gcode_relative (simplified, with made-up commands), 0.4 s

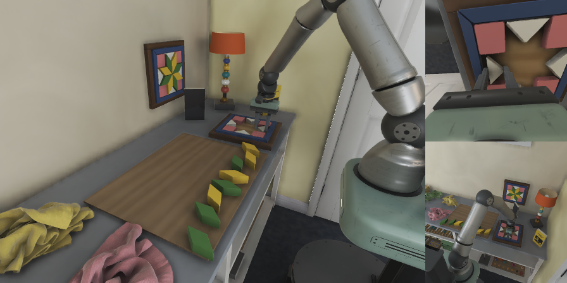R 464 -227 33, 0 1 -100, 100 5 0, 33. Base. Camera 246 719 446, 38 -80 -46, -90 -44 3

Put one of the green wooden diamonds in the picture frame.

G91 G1 X0.4 Y0.0 Z-0.1 A-0.2 B1.3 C0.0 S48.1
